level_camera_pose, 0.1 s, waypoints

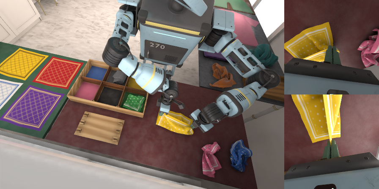R 178 718 297, -4 98 -20, -23 -21 -95, 2. L 366 719 224, 0 100 0, 54 0 -84, 2. Base. Camera 793, 7 86 51, 100 -9 0
R545680324496598480477479405002 L591680306500600500554500416002 B500500500

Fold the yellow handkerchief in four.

R546685331495596473478473407000 L593686312500600500551500414000 B499500500
